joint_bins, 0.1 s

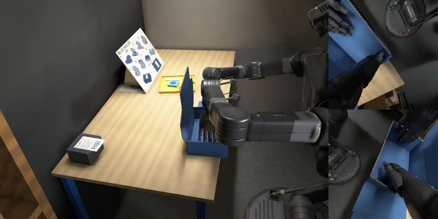R joints 62 36 -54 98 80 -92 -30, 443 -144 816, -14 -27 -95, 9 96 -28, 32, tips 56 104 74, 27 144 97, 4 159 94, -19 147 95, -40 123 85. L joints 104 21 -101 96 91 -106 -11, 426 163 909, -8 88 -47, -6 46 88, 31, tips 55 -104 74, 27 -144 97, 5 -156 98, -18 -146 96, -40 -123 85. Torso joints 224. Base. Camera 328 971 1649, 27 -78 -57, -96 -27 -9

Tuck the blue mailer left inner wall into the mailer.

128 128 128 128 128 128 128 45 128 128 128 128 128 128 128 127 128 128 127 129 128 128 128 129 128 127 128 129 129 128 43 128 128 128 128 128 128 128 128 128 128 129 128 128 128 128 128 128 128 128
